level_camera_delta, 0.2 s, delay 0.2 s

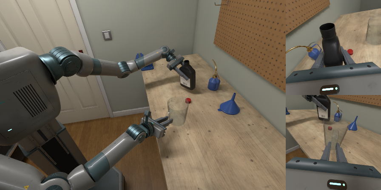R 78 639 568, 64 42 64, 71 0 -71, 21. L 269 569 895, 61 49 -63, -77 17 -62, 56. Camera 718, -7 62 78, 99 11 0

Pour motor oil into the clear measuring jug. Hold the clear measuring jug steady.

R500500500500500500479 L494483399519512469490
